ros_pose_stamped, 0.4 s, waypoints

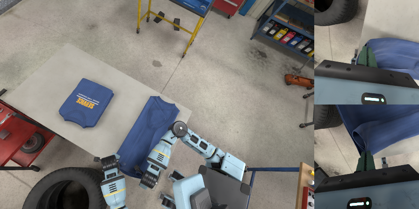R 419 22 953, 0 0 -100, 0 -100 0, 3. L 639 47 954, 1 -2 -100, 1 -100 2, 3. Base. Camera 527 23 2043, 5 -40 -91, -88 -46 15
right_pose: {position: {x: 0.4193, y: 0.0222, z: 0.9534}, orientation: {x: 1.000, y: -0.001, z: -0.002, w: 0.002}}
right_gripper: {position: 0.0034}
left_pose: {position: {x: 0.6392, y: 0.0466, z: 0.9540}, orientation: {x: 1.000, y: 0.007, z: 0.003, w: 0.009}}
left_gripper: {position: 0.0034}
base: {forward: 0.0000, left: 0.0000, turn_left: 0.000}

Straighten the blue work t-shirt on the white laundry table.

right_pose: {position: {x: 0.4230, y: 0.0432, z: 0.8999}, orientation: {x: 1.000, y: -0.005, z: -0.003, w: 0.003}}
right_gripper: {position: 0.0005}
left_pose: {position: {x: 0.6436, y: 0.0660, z: 0.9008}, orientation: {x: 1.000, y: 0.007, z: 0.004, w: 0.009}}
left_gripper: {position: 0.0000}
base: {forward: 0.0000, left: 0.0001, turn_left: 0.000}
